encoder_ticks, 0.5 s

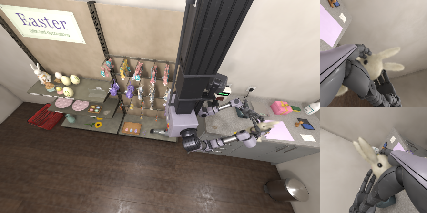R joints 36 -9 103 33 -61 77, 685 -72 303, 33 94 10, 93 -30 -24, 96, tips 14 -4 125, 30 143 97, 5 154 101, -20 147 96, -44 122 85. L joints 48 -11 81 56 -69 58, 688 -40 299, -11 -99 9, -96 13 23, 96, tips 15 12 123, 28 -120 114, 5 -127 121, -15 -97 119, -42 -114 94. Torso joints 474. Base. Camera -244 -512 1194, 10 59 -80, 99 -9 5
2455,1946,3215,2427,1351,2920,96,14,-4,125,30,143,97,5,154,101,-20,147,96,-44,122,85,2591,1921,2968,2687,1268,2712,96,15,12,123,28,-120,114,5,-127,121,-15,-97,119,-42,-114,94,474,0,0,2048

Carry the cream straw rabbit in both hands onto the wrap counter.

2457,1945,3212,2435,1354,2917,96,14,-5,125,31,143,98,5,154,102,-20,145,98,-45,122,86,2593,1921,2962,2695,1267,2708,96,15,12,123,27,-119,115,5,-123,123,-14,-87,124,-43,-115,93,474,12,-1,2050
